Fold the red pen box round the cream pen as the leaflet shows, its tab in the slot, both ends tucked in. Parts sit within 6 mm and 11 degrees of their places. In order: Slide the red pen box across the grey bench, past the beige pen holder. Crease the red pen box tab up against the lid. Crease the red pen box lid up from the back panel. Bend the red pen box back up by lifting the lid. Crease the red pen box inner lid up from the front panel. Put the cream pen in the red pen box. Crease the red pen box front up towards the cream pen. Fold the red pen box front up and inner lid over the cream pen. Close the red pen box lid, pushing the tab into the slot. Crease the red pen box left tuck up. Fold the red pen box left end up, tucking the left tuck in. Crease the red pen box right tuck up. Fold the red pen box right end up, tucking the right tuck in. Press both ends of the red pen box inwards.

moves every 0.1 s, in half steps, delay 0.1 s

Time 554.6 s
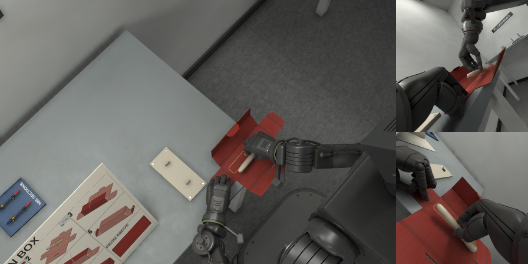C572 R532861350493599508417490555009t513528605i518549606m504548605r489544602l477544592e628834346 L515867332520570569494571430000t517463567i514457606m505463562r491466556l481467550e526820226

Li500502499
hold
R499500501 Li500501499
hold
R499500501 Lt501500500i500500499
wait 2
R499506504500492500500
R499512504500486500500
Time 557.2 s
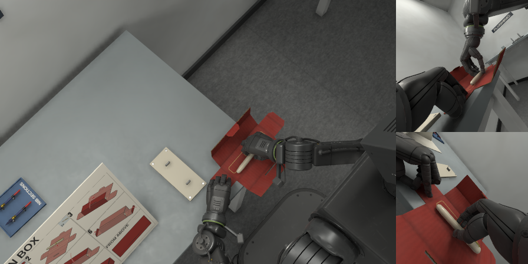C572 R532864351493599508413490549016t513524605i518553606m504552605r489548602l477548592e629834349 L515867332520570569494571430000t518463567i514457605m505463562r491466556l481467550e526820226

Ri500503500m500504500r500509500 Li499500500
Rr500504500l500506500
Rm499501500r500501500 Li500501499
Li500502499
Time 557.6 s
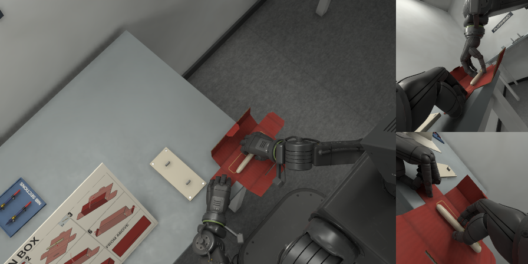C572 R532864351493599508413490549022t513522605i518557606m504557605r489557602l477557592e629834349 L515867332520570569494571430000t518463567i514457606m505463562r491466556l481467550e526820226

R500500503500506500500
R497500506500514500500 Li500502499
R496498507501520501500 Li500502499
R493492510504518507500
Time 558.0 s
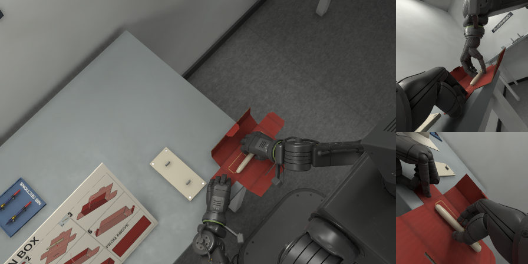C572 R532864351493599508415490551022t513522605i518557606m503557606r489557602l477558592e629834348 L515867332520570569494571430000t518463568i514458605m505463562r491466556l481467550e526820226

R491488511510516513500 Li500501499
R491486511511514517500 Li500501499
R493480510514512520500 Li500501499
R497474506515512521500
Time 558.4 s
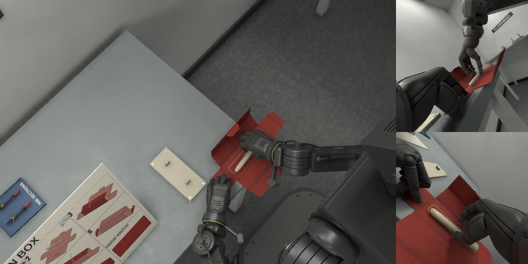C572 R530862353487598514422481560022t513522605i518557606m503557606r489557602l477558592e628834344 L515867332520570569494571430000t518463568i514458605m505463562r491466556l481467550e526820226

R504464499518510521500
R514456489518506521500e527496490 Li500501499
R526446480517502520500 Li500500499
R538438470515500518500
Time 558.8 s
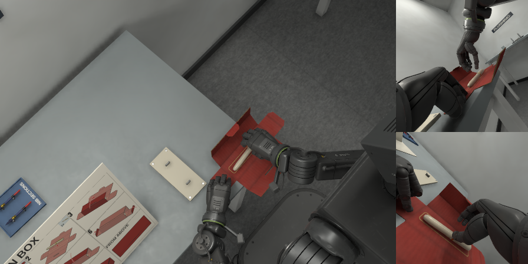C572 R530856353477594525428466561022t513522605i518557606m503557606r489557602l477558592e631834341 L515867332520569569494571430000t518463568i514458605m505463562r491466556l481467550e526820226

R537444472513500516500
R526464480
hold
hold
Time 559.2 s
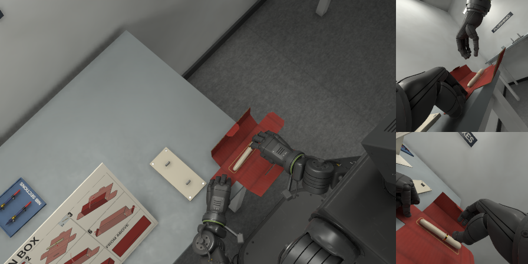C572 R535847349469590531431456558022t513522605i518557606m503557606r489557602l477558592e638833339 L515867332520570569494571430000t518463568i514458605m505463562r491466556l481467550e526820226

hold
R509488477503498508500t500498500i500502500m500502500r500502500l500502500 Li499500499
R516478451506494520500t500493500i500507500m500507500r500507500l500508500 Li499500499
R520476415507492527500t500487500i500512500m500513500r500511500l500513500 Li499500499
R519486391510492530500t500484500i500516500m500516500r501513501l500514500e530486470 Li499499499
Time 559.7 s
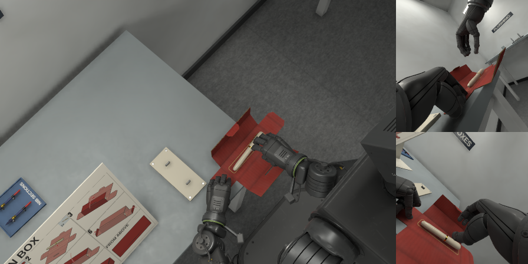C572 R536845346465588532433453557027t513520605i518559606m503559606r489560602l477561592e640832338 L515867332520570569494571430000t518463568i514458605m505463562r491466556l481467550e526820226

R515518384510492530500t500484500i500516500m500516500r500515501l500512498e516492476
R507548391510490530500i500511499r500512500
R503568426507488530500l500505498
R499570465507488530500
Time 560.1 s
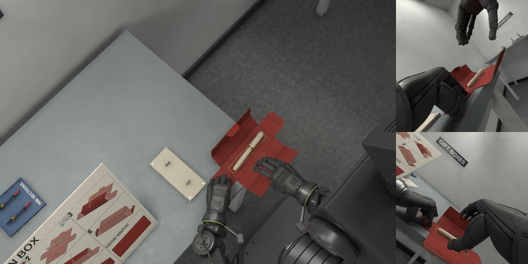C572 R538846328449579535439439551063t513502605i518578606m503578606r489577603l477576591e643830334 L515867332520570569494571430000t518463568i514457605m505463562r491466556l481467550e526820226

R487570499
R479568518501496510500
R480548520 Lt501500500
R487526513
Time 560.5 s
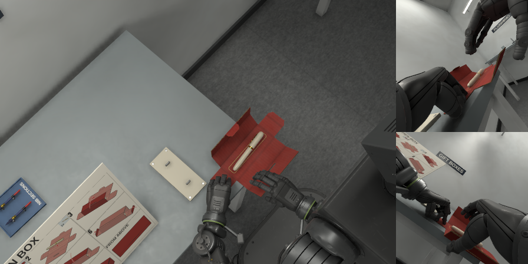C572 R536858324438570535446429545067t513500605i518579605m503579606r489580602l477579590e640832338 L515867332520570569494571430000t518463568i514457605m505463562r491466556l481467550e526820226

hold
hold
hold
R483506517 Lt499500500
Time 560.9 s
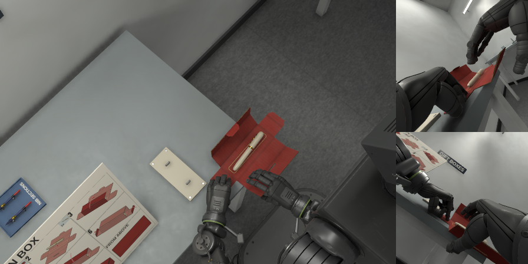C572 R535861325438570534446429546067t513500605i518579605m503579606r489580602l477579590e638832339 L515867332520570569494571430000t518463567i514457605m505463562r491466556l481467550e526820226

R467512532
R452510545
R450506546 Li500500499
R463494534
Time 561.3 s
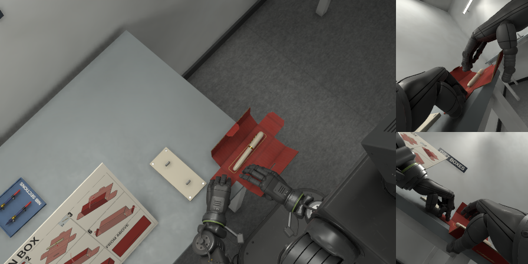C572 R529863330438570534446429546067t513500605i518579605m503579606r489580602l477579590e635833340 L515867332520569569494571430000t518463567i514457605m505463562r491466556l481467550e526820226

R482486518
R493480507
R497476506t499501500
R496476507499500499500 Lt500501501i500500499
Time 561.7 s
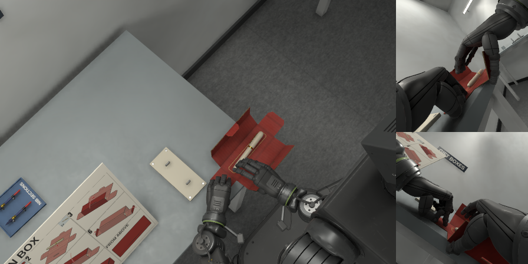C572 R526860333438570534446430546069t513497604i518579605m503579606r489580602l477579590e633834341 L515867332520569569494571430000t518463567i514457605m505463562r491466556l481467550e526820226

R491472508496500496500t500503500 Li500500499
R489474511493500493500t500504500 Li500500499
R487474513492500491500t500505500 Li500500499
R484478516493500490500t500506501 Li500500499
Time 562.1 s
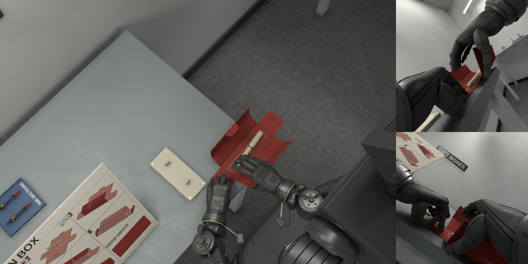C572 R524857334440573533444432547070t512497604i518579605m503579606r489580602l477579590e633834341 L515867332520569569494571430000t518463567i514457605m505463562r491466556l481467550e526820226

R483480517493500490500 Li500500499
R479482518494500491500t500505501
R479484518493500493500t500506501 Li500501499
R479488518493500493500t500507501 Li500501499
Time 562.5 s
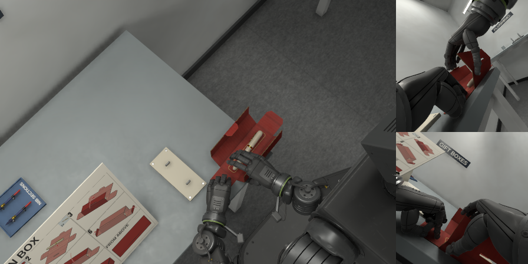C572 R521854337444577530440437550070t512497604i518579605m503579606r489580602l477579590e632834340 L515867332520570569494571430000t518463567i514457605m505463562r491466556l481467550e526820226

R484494516t501508501
R501498501506500509500
R520502486518500521500t501508501 Li500501499
R537512472525500531500t501508501 Li500501499
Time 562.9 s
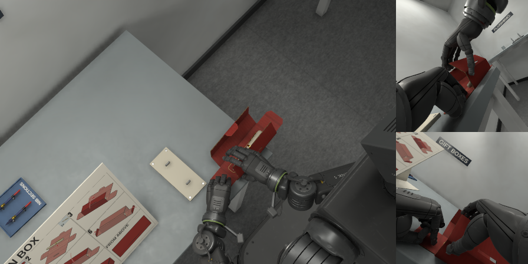C572 R520853338444577529440437550069t512498604i518579605m503579606r489580602l477579590e629834340 L515867332520570569494571430000t518463567i514457605m505463562r491466556l481467550e526820226

R544518465530500535500 Li500501499
R552510462531500537500 Li500501499
R558496462530498535500 Li500501499
R565486463523498528500t500501500 Li500501499
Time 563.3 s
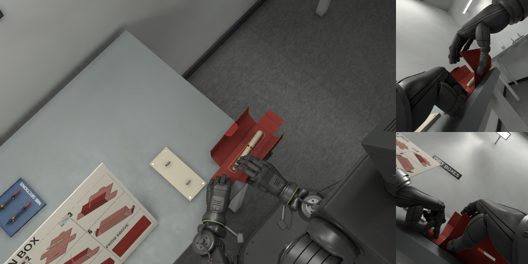C572 R527854333431559541455420538063t513504605i518579605m503579606r489580602l477579590e633834341 L515867332520570569494571430000t518463567i514457605m505463562r491466556l481467550e526820226

R569484468514498520500t500497499e540490500 Li500501499
R568490472508500511500t499495499e550486487 Li500501499
R562496478e548486486 Li500501499
R542500486t500497500e533490490 Li500501499
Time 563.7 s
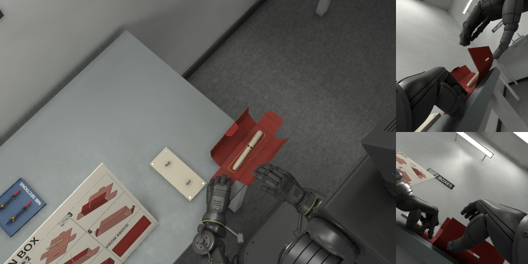C572 R538851328424547545464412530065t513501604i518579605m503579606r489580602l477579590e639832342 L515867332520570569494571430000t518463567i514457605m505463562r491466556l481467550e526820226

R523500494 Li500501499
Li500501499
Li500501499
Li500501499
Li500501499
R499504501t500506500i500493500m500495499r500495500l500494502
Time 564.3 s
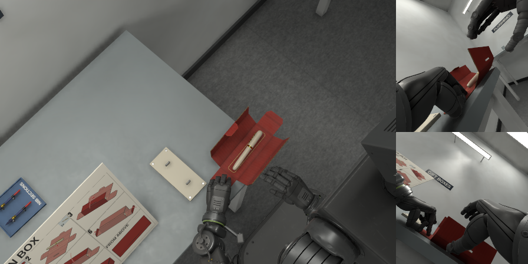C572 R542851326424546546464412530068t513499604i518579605m503579606r489580602l477579590e643831341 L515867332520570569494571430000t518463567i514457605m505463562r491466556l481467550e526820226

R499510504499498499500t500512500i500487500m500490499r500489500l500489502 Li500502499
R499514504t500512500i500487500m500488500r500488500l500488501
R499516507t500511500i500487500m500488500r500488500l499492499
R497516506499498499500t500511500i500488500m500488500r500488500l499496498 Lt499501501
